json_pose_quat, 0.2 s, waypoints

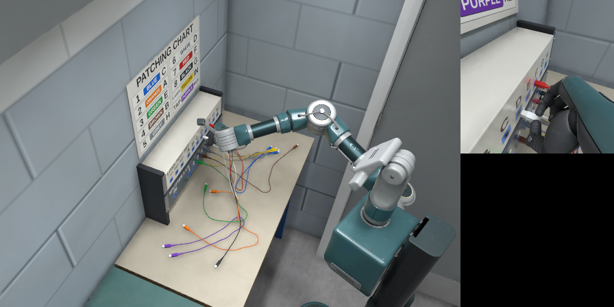R 730 -20 207, 50 14 -85, 40 -91 8, 0, tips 18 35 107, 19 56 108, 6 45 63, -10 43 55, -22 42 51. Base. Camera -102 791 1345, 46 -52 -72, -72 -69 4
{"arm": {"position": [0.730, -0.020, 0.207], "rotation": [0.017, -0.940, -0.206, -0.270], "gripper": 0.000, "thumb": [0.018, 0.035, 0.107], "index": [0.019, 0.056, 0.108], "middle": [0.006, 0.045, 0.063], "ring": [-0.010, 0.043, 0.055], "little": [-0.022, 0.042, 0.051]}, "base": [0.000, 0.000, 0.000]}

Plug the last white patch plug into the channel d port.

{"arm": {"position": [0.731, -0.019, 0.208], "thumb": [0.019, 0.042, 0.103], "index": [0.020, 0.050, 0.105], "middle": [0.006, 0.044, 0.063], "ring": [-0.010, 0.043, 0.056]}}
